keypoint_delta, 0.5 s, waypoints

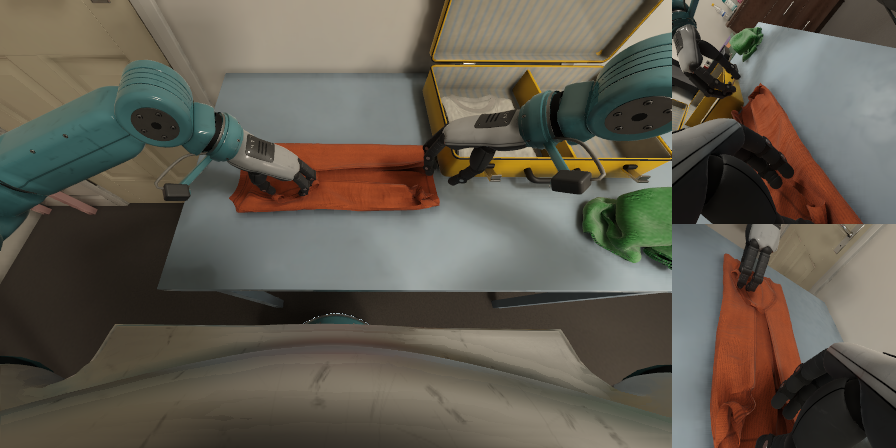R 196 336 251, -1 100 1, -81 -1 59, 28, tips 15 26 125, 21 68 125, 4 68 126. L -97 372 240, -1 99 14, -100 0 -3, 44, tips 15 -17 125, 21 -76 125, 4 -77 125. Base. Head 1 66. Camera 408, 0 91 41, 100 0 0

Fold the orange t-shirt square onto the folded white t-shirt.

R499500497503500501501500497t500500500i500500500m500500500 L500500492505500499496500499t499500500i500500500m500500500 B500500500
